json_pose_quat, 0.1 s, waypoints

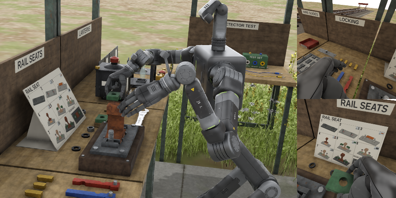R 462 -112 196, 13 48 -87, 97 -26 0, 33, tips 14 14 124, 13 78 125, 7 45 63, -10 43 56, -22 42 51. L 418 403 320, 32 -56 -77, -87 -50 0, 96, tips 15 12 123, 21 -106 124, 4 -106 125, -13 -107 122, -28 -104 102. Base. Camera 574 1760 794, -14 -94 -31, -99 13 6
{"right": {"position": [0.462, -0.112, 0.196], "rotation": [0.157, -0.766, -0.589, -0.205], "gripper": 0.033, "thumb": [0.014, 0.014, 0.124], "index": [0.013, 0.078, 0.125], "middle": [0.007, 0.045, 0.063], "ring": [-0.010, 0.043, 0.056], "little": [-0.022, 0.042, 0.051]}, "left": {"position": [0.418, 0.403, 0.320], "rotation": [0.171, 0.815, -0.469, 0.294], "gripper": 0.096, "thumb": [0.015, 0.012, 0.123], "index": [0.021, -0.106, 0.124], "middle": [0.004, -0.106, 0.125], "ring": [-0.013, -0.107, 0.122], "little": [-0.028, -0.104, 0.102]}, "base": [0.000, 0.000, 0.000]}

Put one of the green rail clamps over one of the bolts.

{"right": {"position": [0.458, -0.079, 0.198], "rotation": [0.157, -0.765, -0.590, -0.206], "gripper": 0.017, "thumb": [0.017, 0.051, 0.114], "index": [0.019, 0.042, 0.114], "middle": [0.007, 0.044, 0.062], "ring": [-0.011, 0.043, 0.056], "little": [-0.022, 0.042, 0.050]}, "left": {"rotation": [0.171, 0.814, -0.470, 0.295]}}
